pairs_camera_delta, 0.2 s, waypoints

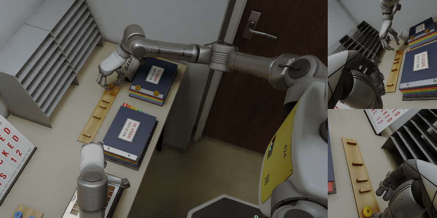R -212 -103 1340, -7 57 82, -89 34 -32, 31, tips 15 27 134, 26 74 135, 7 74 135, -11 44 71. L -208 166 1046, -13 33 94, 18 94 -30, 0, tips 25 -68 94, 24 -58 110, 6 -43 69, -11 -41 63. Base. Camera 1128, 8 -57 -82

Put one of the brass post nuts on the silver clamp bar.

R: position x=+0 y=+7 z=+9 rotation rx=+0.2 ry=+0.1 rz=+0.2 grip=-1 thumb thumb_x=+0 thumb_y=+0 thumb_z=+0 ring ring_x=+0 ring_y=+0 ring_z=+0 | L: position x=+0 y=+0 z=+0 rotation rx=+0.1 ry=+0.0 rz=+0.0 thumb thumb_x=-1 thumb_y=+1 thumb_z=+8 index index_x=-1 index_y=+8 index_z=-35 middle middle_x=+0 middle_y=+0 middle_z=+0 ring ring_x=+0 ring_y=+0 ring_z=+0 | base forward=+0 left=+0 turn_left=+0.0
